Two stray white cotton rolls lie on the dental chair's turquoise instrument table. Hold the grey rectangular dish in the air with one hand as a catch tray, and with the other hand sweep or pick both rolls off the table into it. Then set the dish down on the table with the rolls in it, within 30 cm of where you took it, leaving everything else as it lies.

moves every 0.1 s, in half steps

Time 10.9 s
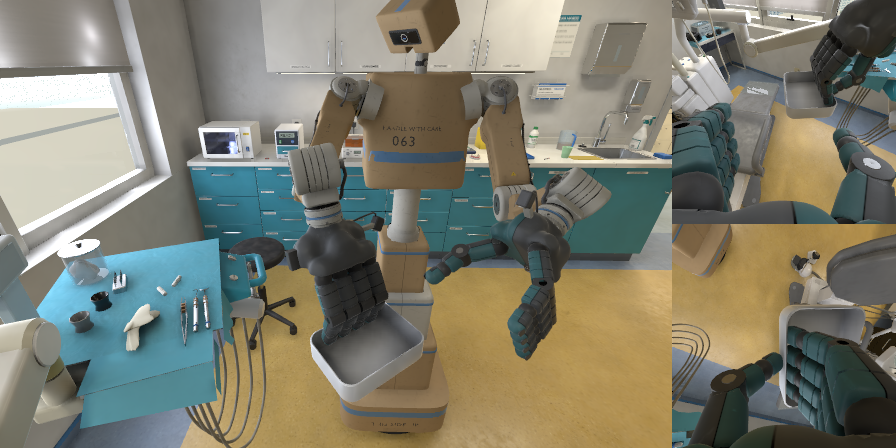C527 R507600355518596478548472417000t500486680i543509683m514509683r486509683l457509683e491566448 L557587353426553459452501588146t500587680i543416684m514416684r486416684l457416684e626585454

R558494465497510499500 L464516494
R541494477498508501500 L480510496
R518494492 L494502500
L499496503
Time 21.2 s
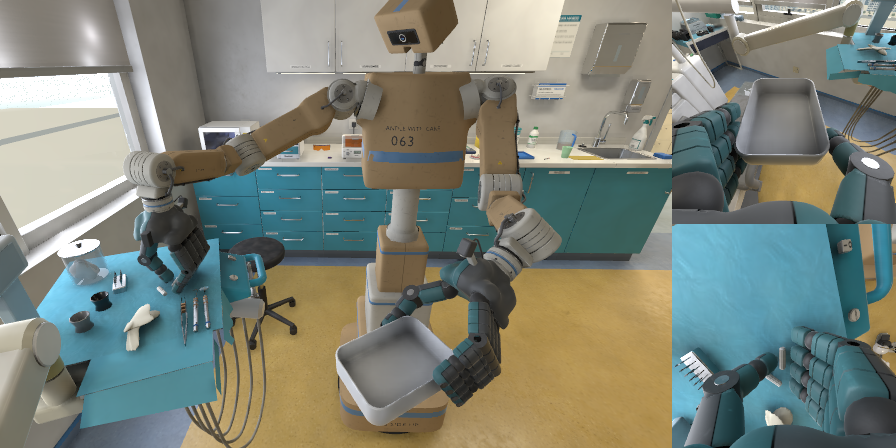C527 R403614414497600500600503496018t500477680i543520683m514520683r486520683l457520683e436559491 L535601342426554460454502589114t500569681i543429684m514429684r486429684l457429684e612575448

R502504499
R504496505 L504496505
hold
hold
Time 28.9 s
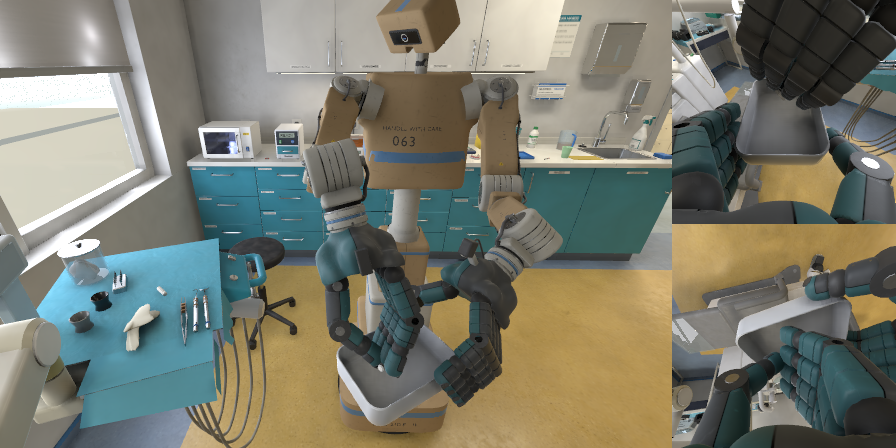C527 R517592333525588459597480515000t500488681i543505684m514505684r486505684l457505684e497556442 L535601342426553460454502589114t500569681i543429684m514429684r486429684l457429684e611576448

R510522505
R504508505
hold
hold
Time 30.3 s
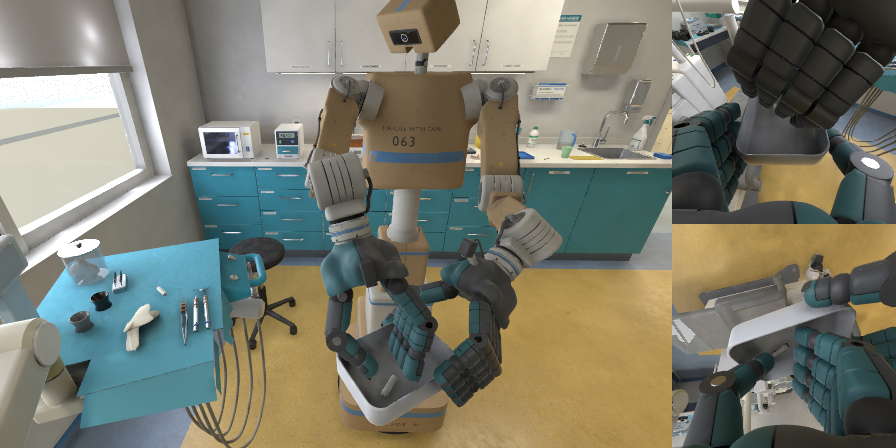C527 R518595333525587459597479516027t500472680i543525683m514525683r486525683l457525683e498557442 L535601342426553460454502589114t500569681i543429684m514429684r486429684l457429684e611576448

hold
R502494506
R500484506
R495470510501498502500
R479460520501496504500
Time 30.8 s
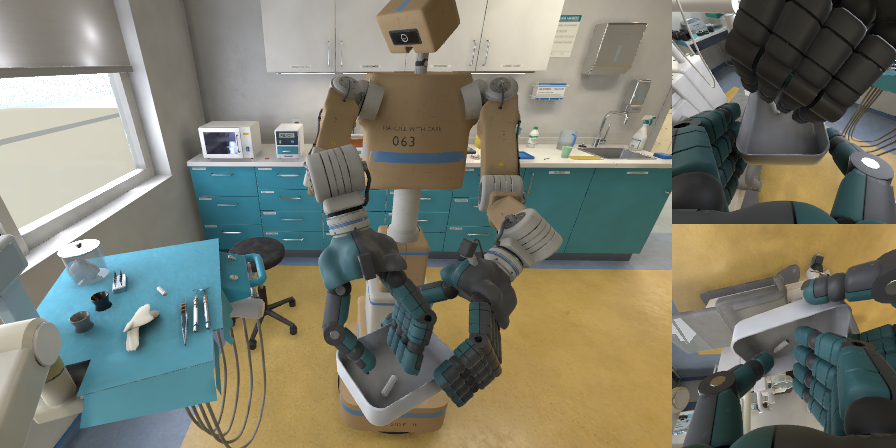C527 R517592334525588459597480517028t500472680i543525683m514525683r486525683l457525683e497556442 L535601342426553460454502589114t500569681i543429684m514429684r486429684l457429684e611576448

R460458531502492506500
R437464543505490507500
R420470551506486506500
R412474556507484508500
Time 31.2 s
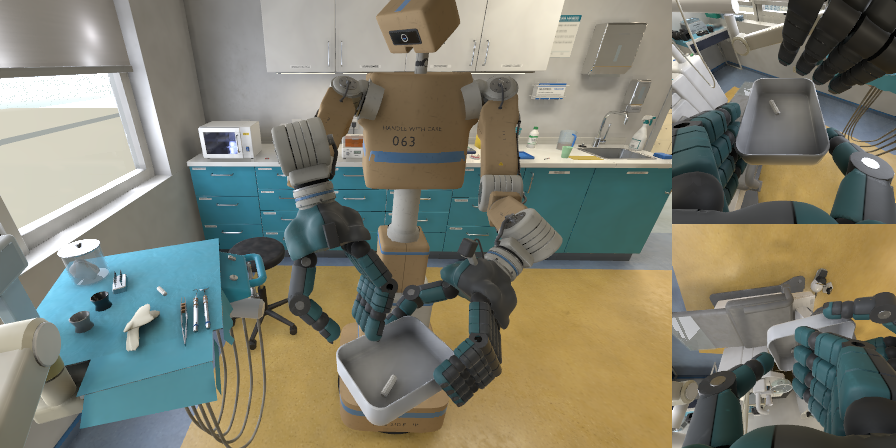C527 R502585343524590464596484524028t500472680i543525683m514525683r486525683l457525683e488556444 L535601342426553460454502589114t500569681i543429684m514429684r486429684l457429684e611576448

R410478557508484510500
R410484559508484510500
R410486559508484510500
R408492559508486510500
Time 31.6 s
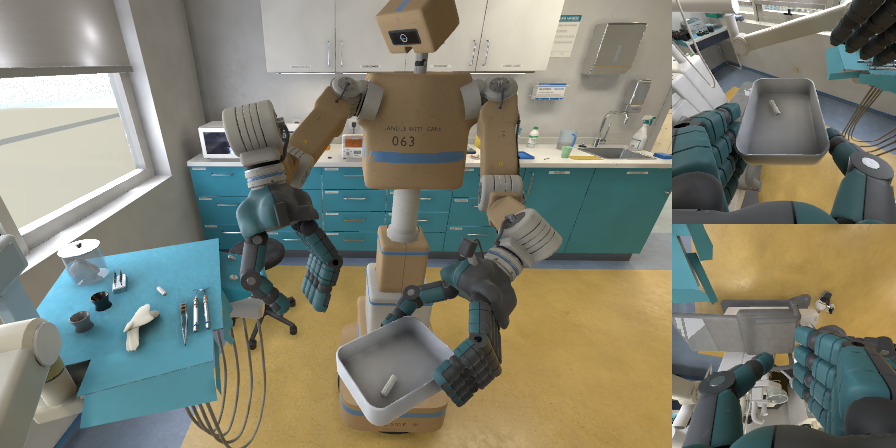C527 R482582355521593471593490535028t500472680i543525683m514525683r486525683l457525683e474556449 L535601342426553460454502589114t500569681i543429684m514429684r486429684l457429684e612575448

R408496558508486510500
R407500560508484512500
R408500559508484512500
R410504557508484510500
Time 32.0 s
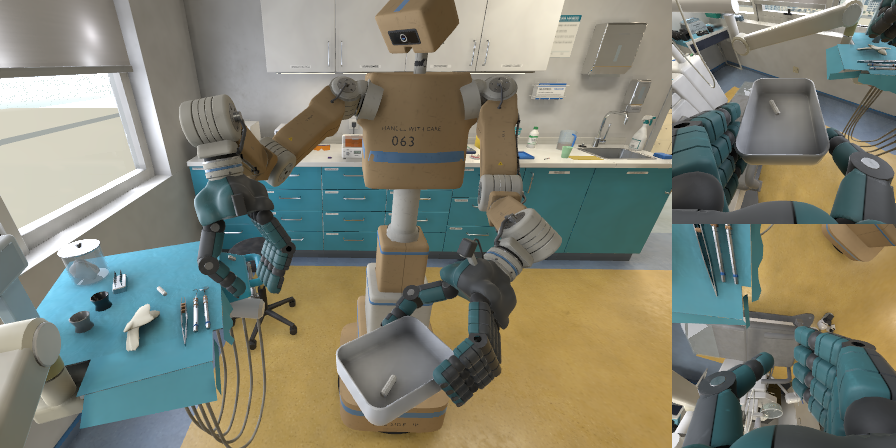C527 R464583365517596477590495544028t500472680i543525683m514525683r486525683l457525683e462554456 L535601342426554460454502589114t500569681i543429684m514429684r486429684l457429684e612575448

R410508557508486510500
R410512559508486510500
R412512558508486510500
R412514558508484510500
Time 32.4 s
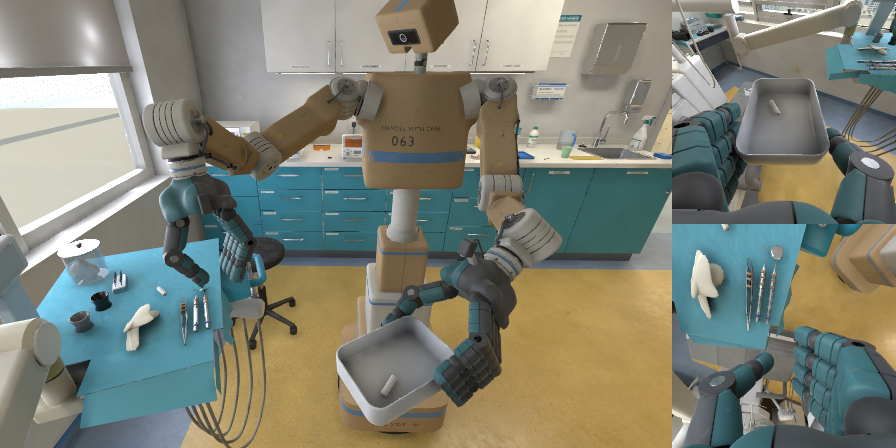C527 R441587379512598485583499555028t500472680i543525683m514525683r486525683l457525683e452553464 L535601342426553460454502589114t500569681i543429684m514429684r486429684l457429684e612575448

R413516556506484511500
R413520556506486511500
R414524557506486511500
R416530557506486511500
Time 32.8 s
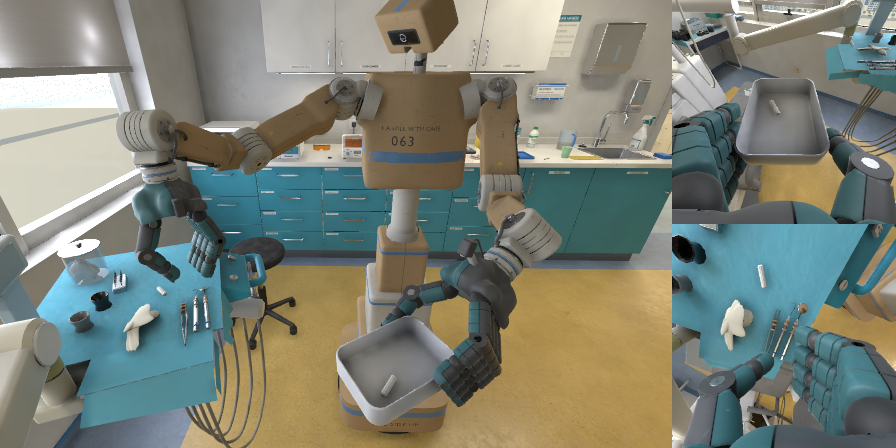C527 R421592391506599491576501565028t500472680i543525683m514525683r486525683l457525683e444551472 L535601342426554460454502589114t500569681i543429684m514429684r486429684l457429684e612575448

R417534554506488511500
R420534551506488511500
R427534551506488511500
R440534542505490509500
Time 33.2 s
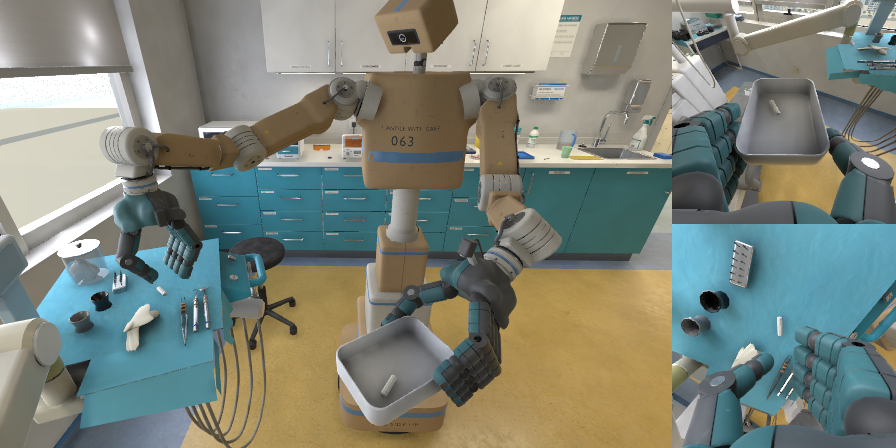C527 R403601401500600496569503572028t500472680i543525683m514525683r486525683l457525683e440551478 L535601342426554460454502589114t500569681i543429684m514429684r486429684l457429684e612575448

R456536532503492508500
R476528521
R492520513
R502508506501500502500
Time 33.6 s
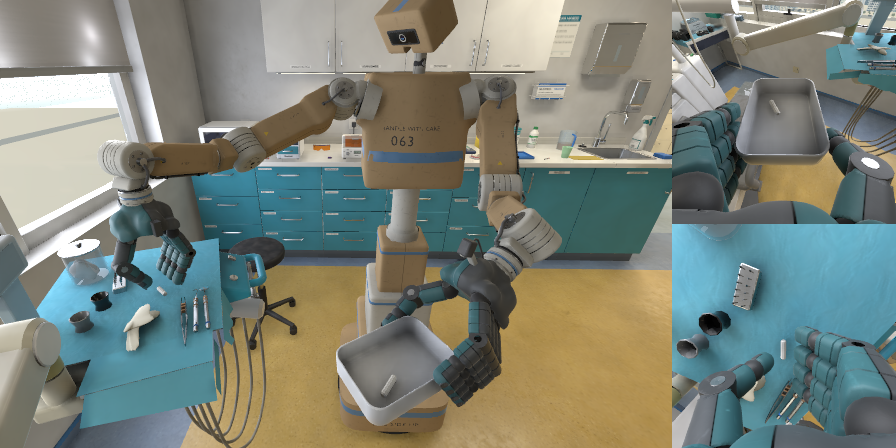C527 R398608404498600497567503574028t500472680i543525683m514525683r486525683l457525683e439552480 L535601342426554460454502589114t500569681i543429684m514429684r486429684l457429684e612575448

hold
hold
hold
Rt500502500i500497500m500497500r500497500l500497500
R502498506t500505500i500495500m500495500r500495500l500495500
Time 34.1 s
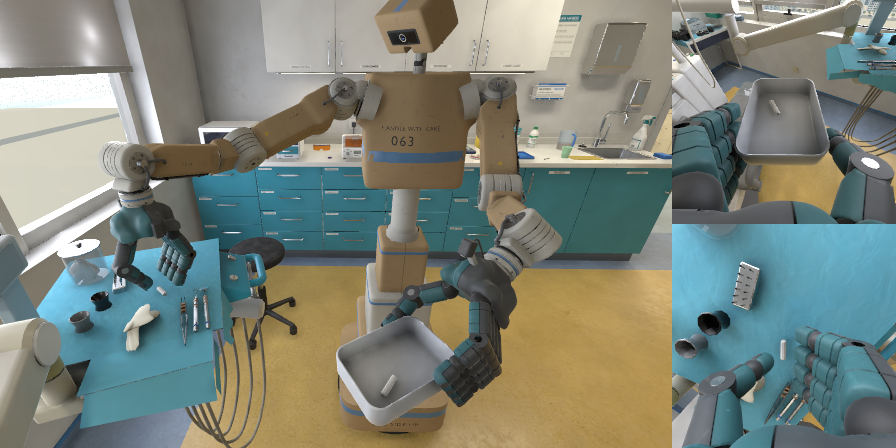C527 R398608404498600498567503575028t500472680i543525683m514525683r486525683l457525683e440552479 L535601342426554460454502589114t500569681i543429684m514429684r486429684l457429684e612575448

R502502506
R503504508t500502500i500499500m500499500r500499500l500499500
R503504508t500504499i500499500m500499500r500499500l500499500
R503504508t500501500
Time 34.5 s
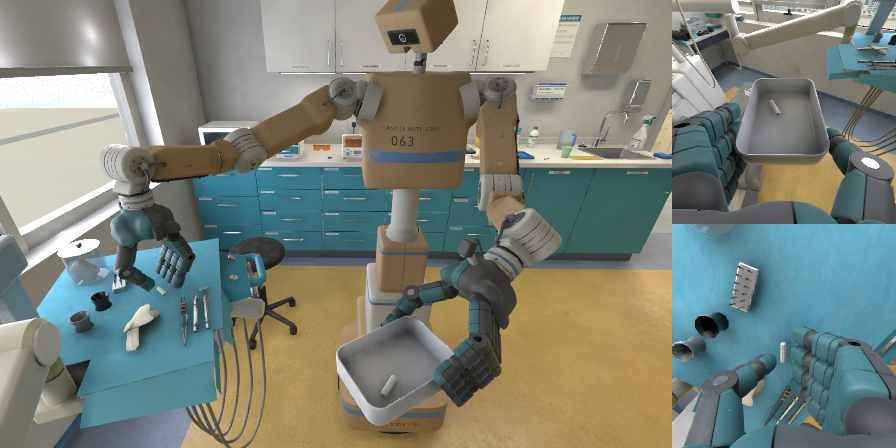C527 R397610405498600498567503575020t500475680i543521683m514521683r486521683l457521683e440553480 L535601342426554460454502589114t500569681i543429684m514429684r486429684l457429684e612575448

R503506508t500503499i500498500m500498500r500498500l500498500
R502506506498502501500t500504498i500498499m500498499r500498499l500498499
R502504506t500501500i500499500m500499500r500499500l500499500
R504504505t500499501i500501500m500501500r500501500l500501500
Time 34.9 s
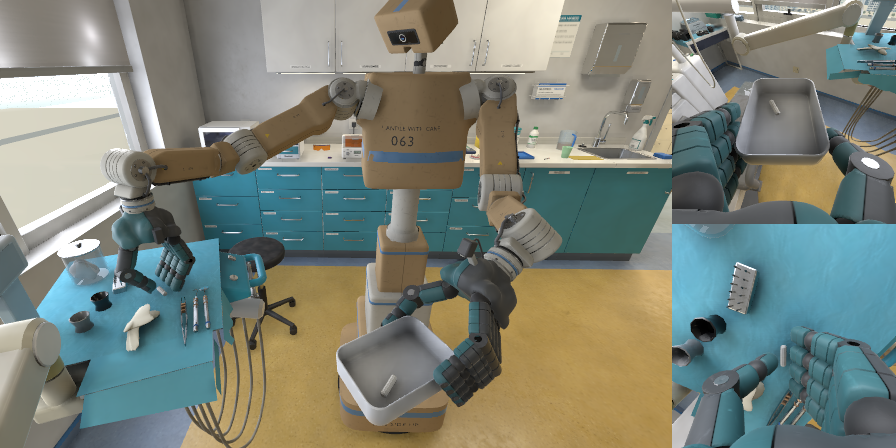C527 R397612405498600497567504574016t500478679i543519683m514519683r486519683l457519683e440554480 L535601342426554460454502589114t500569681i543429684m514429684r486429684l457429684e612575448

R506504504i500501501m500501501r500501501l500501501
R506504504t500499501
R507504502
R507504502
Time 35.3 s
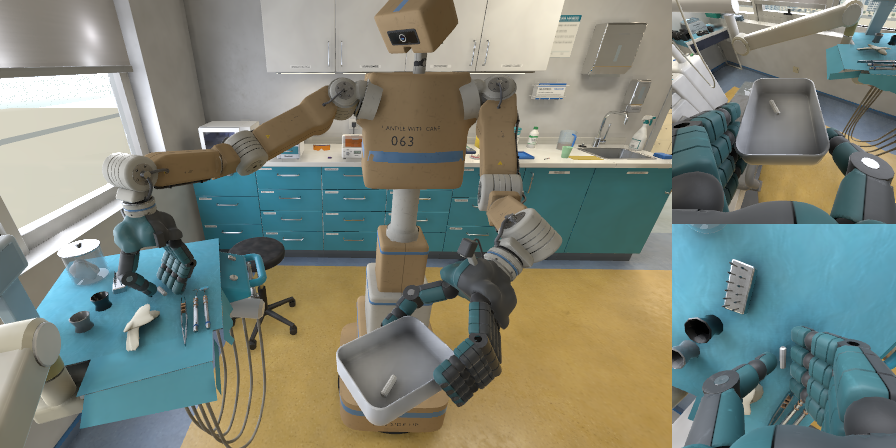C527 R398614405498600497567504574018t500476680i543521684m514521684r486521684l457521684e440555480 L535601342426554460454502589114t500569681i543429684m514429684r486429684l457429684e612575448

R507504502
R507504502
R504494505 L504496505
hold
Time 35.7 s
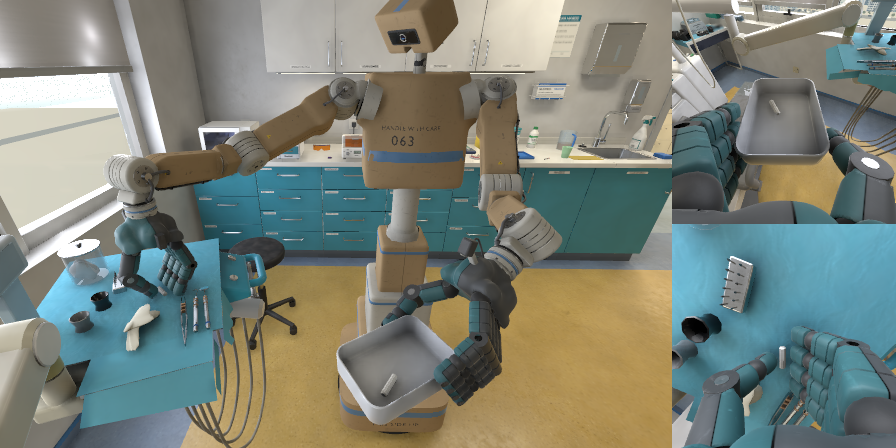C527 R398614404498600497567504574018t500476680i543520684m514520684r486520684l457520684e441555479 L535601343426553460454502589114t500569681i543429684m514429684r486429684l457429684e612575448

hold
hold
hold
hold
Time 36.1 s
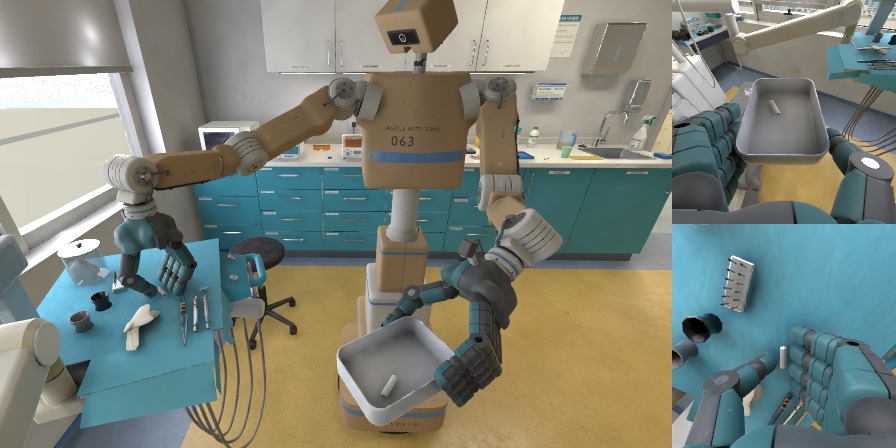C527 R398614404498600497567504574018t500476680i543520684m514520684r486520684l457520684e440555480 L535601342426554460454502589114t500569681i543429684m514429684r486429684l457429684e612575448

R504498505
Rt500503500i500496500m500496500r500496500l500496500
R504500505t500505500i500494500m500494500r500494500l500494500
hold
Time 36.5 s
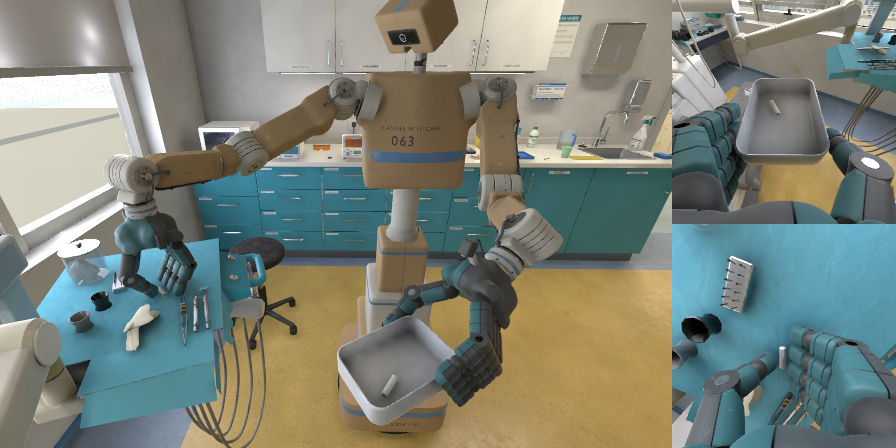C527 R398614404497600497567504574014t500478680i543518684m514518684r486518684l457518684e441555480 L535601343426553460454502589114t500569681i543429684m514429684r486429684l457429684e612575448

Rt500505500i500494500m500494500r500494500l500494500
Rt500505500i500494500m500494500r500494500l500494500
Rt500505500i500494500m500494500r500494500l500494500
R503498503t500505500i500495500m500495500r500495500l500495500
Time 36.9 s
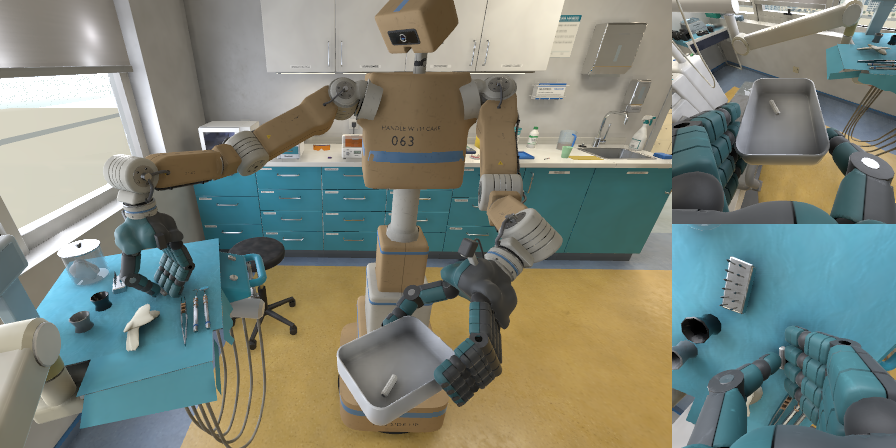C527 R398615404498600497567504574002t500483680i543511684m514511684r486511684l457511684e441555479 L535601342426553460454502589114t500569681i543429684m514429684r486429684l457429684e612575448

Rt500505500i500495500m500495500r500495500l500495500
Rt500505500i500494500m500494500r500494500l500494500
Rt500505500
Rt500505500
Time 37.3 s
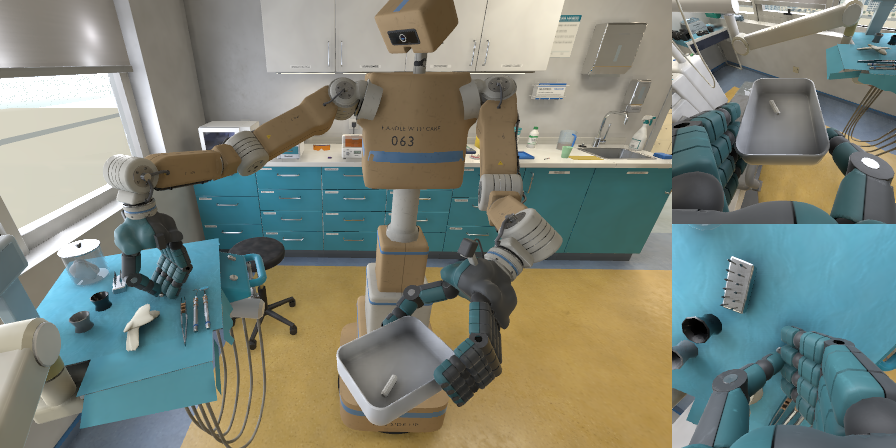C527 R398614404497600497567504574000t500487681i543505684m514505684r486505684l457505684e441555479 L535601342426553460454502589114t500569681i543429684m514429684r486429684l457429684e612575448

Rt500506499
Rt500507499
Rt500505498i500497499m500497499r500497499l500497499
Rt500507497i500496498m500496498r500496498l500496498
hold
Rt500507497
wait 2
R504492505
R506482504
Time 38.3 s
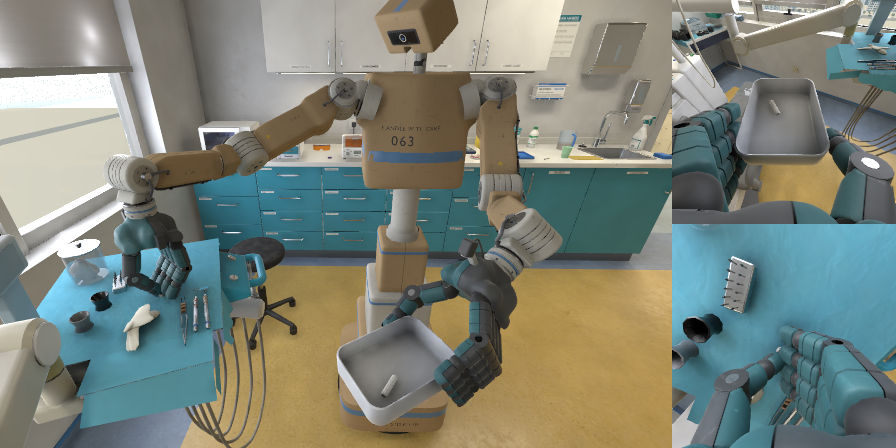C527 R398614404497600497567504574000t500488681i543505684m514505684r486505684l457505684e440555480 L535601342426554460454502589114t500569681i543429684m514429684r486429684l457429684e612575448

R515466499
R526456495
R538452487
R547452482
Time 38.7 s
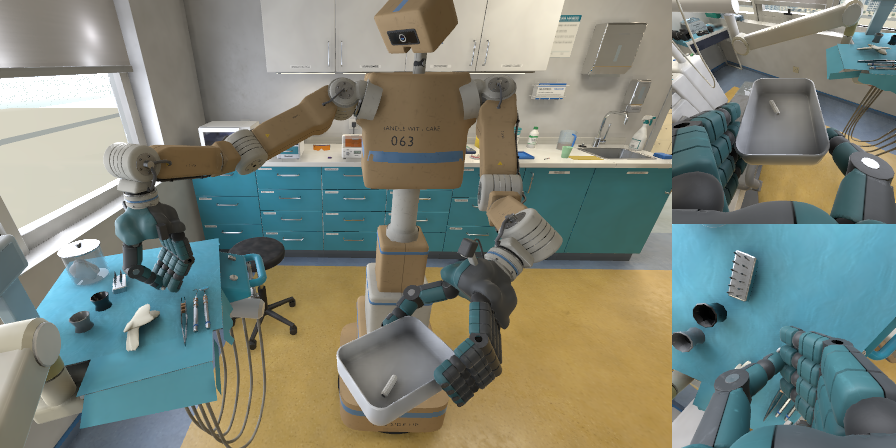C527 R402607402497600497567504574000t500488681i543505684m514505684r486505684l457505684e440554479 L535601342426554460454502589114t500569681i543429684m514429684r486429684l457429684e612576448

R545460482
R534470488
R518484496
R507492502
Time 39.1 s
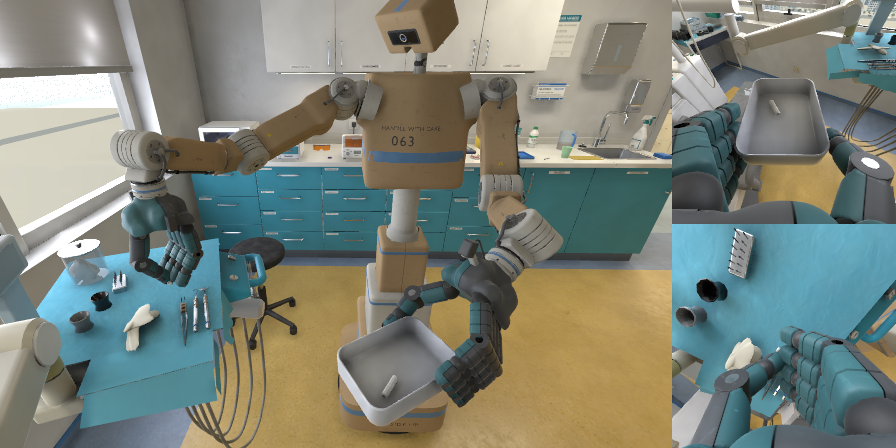C527 R409601398497600497567504574000t500488681i543505684m514505684r486505684l457505684e442553476 L535601342426553460454502589114t500569681i543429684m514429684r486429684l457429684e612575448

hold
hold
R518488496499504498500
R535480486497508497500
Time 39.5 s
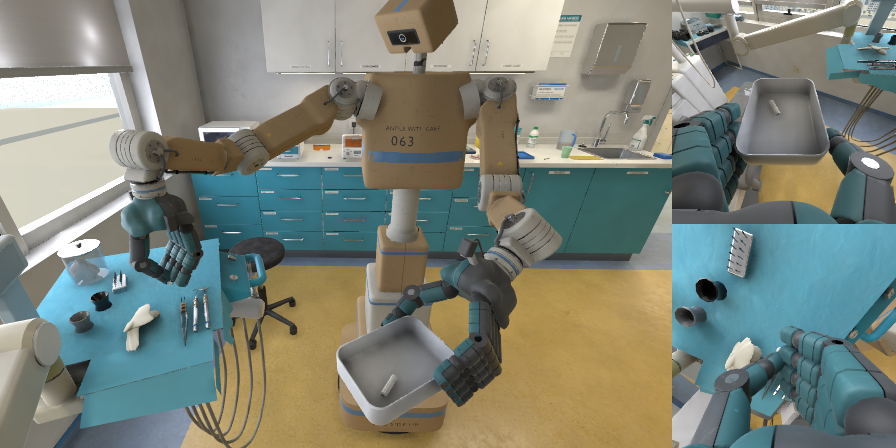C527 R410601398498600497568503573000t500488681i543505684m514505684r486505684l457505684e442553476 L535601343426554460454502589114t500569681i543429684m514429684r486429684l457429684e612576448

R553472475496512495500
R565466469495516491500 Lt500478501m500507501r500507501
R577460460496520489500
R582458456496522489500
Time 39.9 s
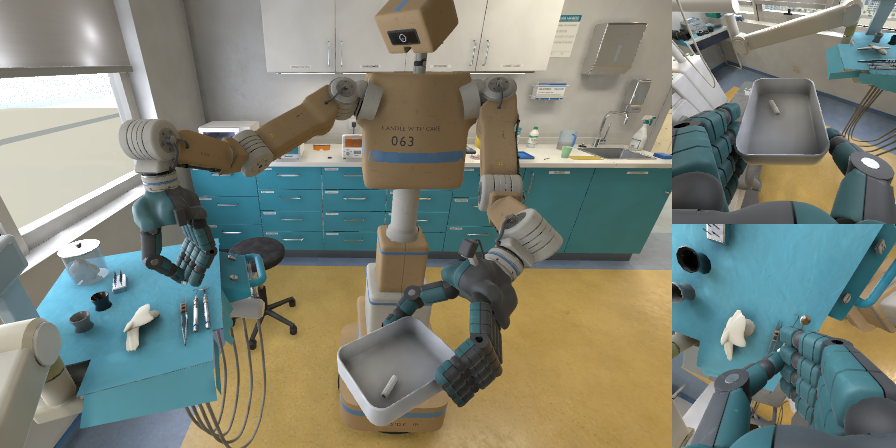C527 R423595390503600494576502565000t500488681i543505684m514505684r486505684l457505684e446553470 L535601342426554460454502589114t500569681i543429684m514429684r486429684l457429684e612575448

R588458455494524489500
R588462455494524489500
R590468456494524487500
R592472453494524487500
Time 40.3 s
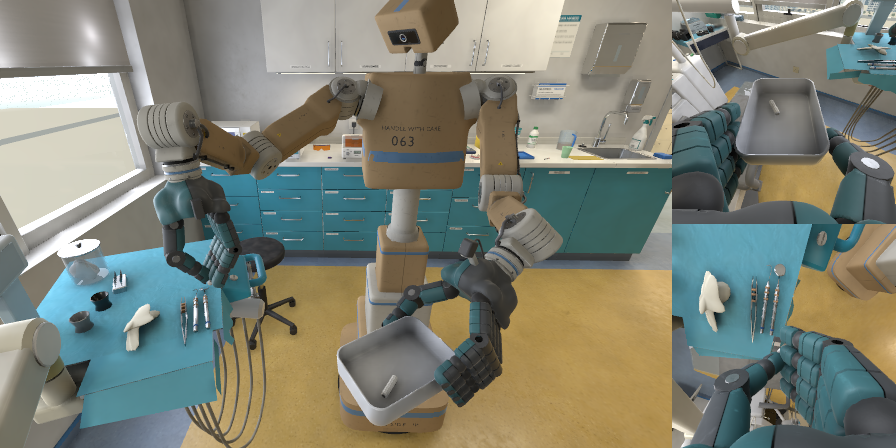C527 R442587379510599489587497550000t500488681i543505684m514505684r486505684l457505684e453552463 L535601342426553460454502589114t500569681i543429684m514429684r486429684l457429684e612576448

R590476454494524487500
R591476451494524487500
R591480451494524487500
R594484453494522487500
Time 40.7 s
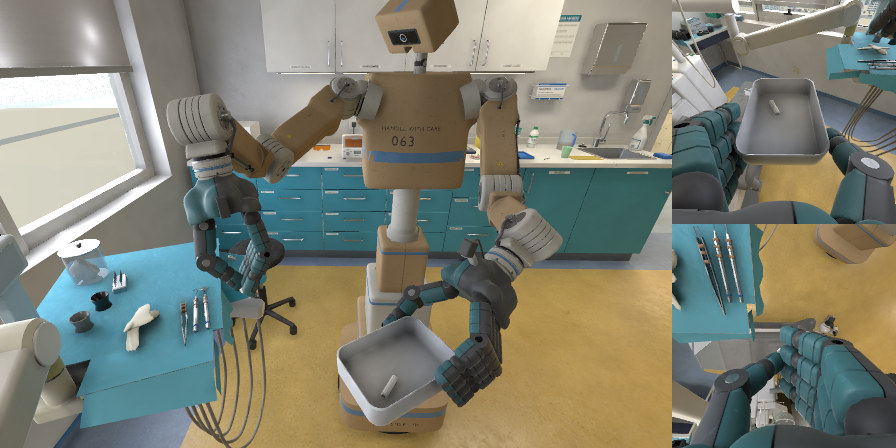C527 R461583367516597482594491533000t500488681i543505684m514505684r486505684l457505684e462552455 L535601342426554460454502589114t500569681i543429684m514429684r486429684l457429684e612576448

R592488453493522486500
R592490453493524486500
R592494453494526487500
R594498453494524487500
